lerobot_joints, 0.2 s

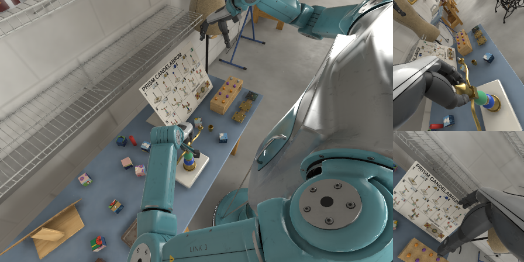R joints 36 52 -24 116 45 -87 34, 479 -316 416, 0 0 -100, 100 0 0, 96, tips 15 -12 123, 21 106 124, 4 106 125. L joints 43 34 -67 102 59 -54 -16, 390 54 231, 1 1 -100, -30 95 0, 21, tips 14 -27 124, 24 -63 126, 6 -62 125. Torso joints 499. Base. Camera 145 347 875, 31 -46 -83, -85 -52 -3
{"right_j1.pos": 36.2, "right_j2.pos": 52.0, "right_j3.pos": -23.7, "right_j4.pos": 115.7, "right_j5.pos": 44.8, "right_j6.pos": -87.0, "right_j7.pos": 34.4, "right_grip.pos": 100, "right_thumb_x.pos": 15.0, "right_thumb_y.pos": -12.0, "right_thumb_z.pos": 123.1, "right_index_x.pos": 21.2, "right_index_y.pos": 105.6, "right_index_z.pos": 124.3, "right_middle_x.pos": 4.0, "right_middle_y.pos": 106.3, "right_middle_z.pos": 125.3, "left_j1.pos": 42.5, "left_j2.pos": 33.8, "left_j3.pos": -67.5, "left_j4.pos": 101.7, "left_j5.pos": 59.1, "left_j6.pos": -53.7, "left_j7.pos": -16.1, "left_grip.pos": 21, "left_thumb_x.pos": 13.8, "left_thumb_y.pos": -27.4, "left_thumb_z.pos": 124.0, "left_index_x.pos": 24.4, "left_index_y.pos": -63.3, "left_index_z.pos": 126.1, "left_middle_x.pos": 6.1, "left_middle_y.pos": -62.4, "left_middle_z.pos": 125.4, "t1.pos": 498.5, "forward.pos": 0.0, "left.pos": 0.0, "turn_left.pos": 0.0}

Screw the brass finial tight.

{"right_j1.pos": 36.3, "right_j2.pos": 52.0, "right_j3.pos": -23.7, "right_j4.pos": 115.8, "right_j5.pos": 44.8, "right_j6.pos": -87.1, "right_j7.pos": 34.4, "right_grip.pos": 100, "right_thumb_x.pos": 15.0, "right_thumb_y.pos": -12.0, "right_thumb_z.pos": 123.1, "right_index_x.pos": 21.2, "right_index_y.pos": 105.6, "right_index_z.pos": 124.3, "right_middle_x.pos": 4.0, "right_middle_y.pos": 106.3, "right_middle_z.pos": 125.3, "left_j1.pos": 49.9, "left_j2.pos": 29.6, "left_j3.pos": -70.8, "left_j4.pos": 88.8, "left_j5.pos": 83.8, "left_j6.pos": -61.3, "left_j7.pos": -53.8, "left_grip.pos": 6, "left_thumb_x.pos": 15.3, "left_thumb_y.pos": -36.1, "left_thumb_z.pos": 122.1, "left_index_x.pos": 22.9, "left_index_y.pos": -54.6, "left_index_z.pos": 123.7, "left_middle_x.pos": 6.0, "left_middle_y.pos": -57.1, "left_middle_z.pos": 123.4, "t1.pos": 498.5, "forward.pos": -0.1, "left.pos": 0.1, "turn_left.pos": 0.0}
